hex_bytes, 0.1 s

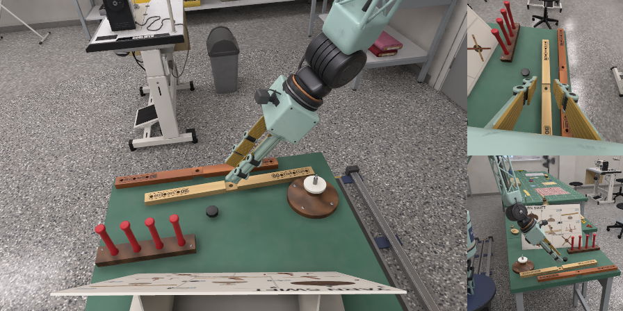R -23 534 538, -60 80 -3, -5 0 100, 47. Camera 623, -4 68 73, 100 5 0

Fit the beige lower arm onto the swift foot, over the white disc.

83B8208838337FA7ADBB9
